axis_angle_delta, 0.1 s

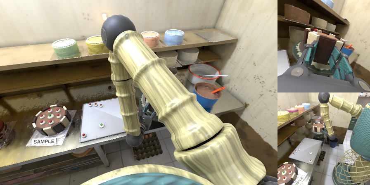R 572 -266 1029, 69 -72 -6, -72 -69 0, 46. Base. Camera 129 -27 1641, 69 -24 -69, -32 -95 0

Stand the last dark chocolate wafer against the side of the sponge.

position: -0.2 -0.1 -0.1; rotation: -0.45 -0.88 0.15 0.6; gripper: 4.0
base: 0.0 0.0 0.0
